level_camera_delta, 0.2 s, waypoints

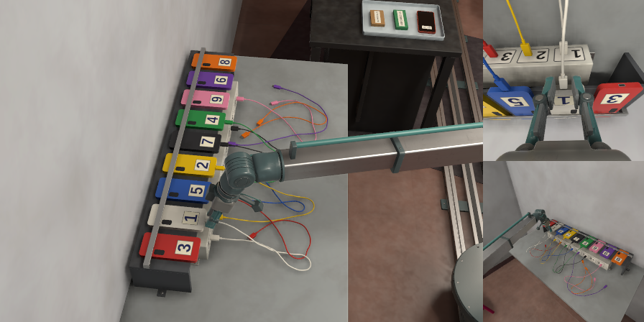R -81 1308 947, -34 94 4, -12 0 -99, 25. Base. Camera 1434, 0 75 66, 100 0 0

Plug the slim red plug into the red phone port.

R513487500500497500500 B500500500
